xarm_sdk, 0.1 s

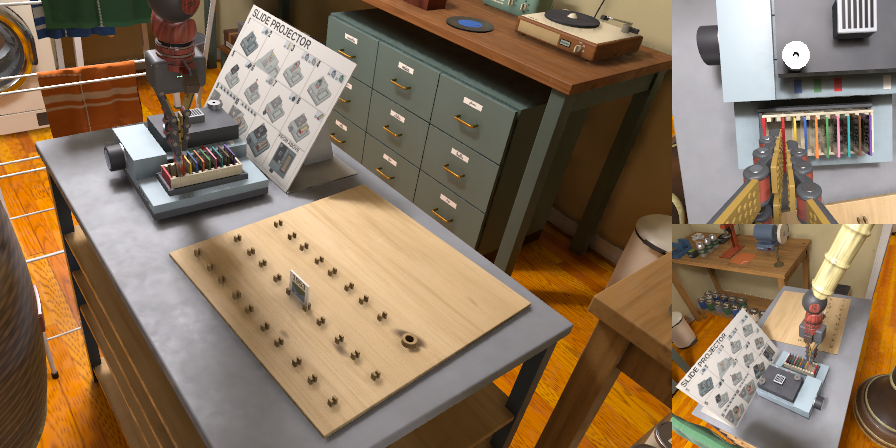R 483 385 136, 1 12 -99, 100 6 1, 2. Base. Camera 226 -590 671, 44 69 -58, 87 -48 10
arm.set_servo_cartesian([483.0, 384.7, 135.6, 179.3, -6.8, 93.4])
arm.set_gripper_position(11)
base.move(0.0, 0.0, 0.0)

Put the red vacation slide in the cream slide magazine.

arm.set_servo_cartesian([484.0, 383.8, 132.3, 179.3, -6.5, 93.4])
arm.set_gripper_position(0)
base.move(0.0, 0.1, 0.0)
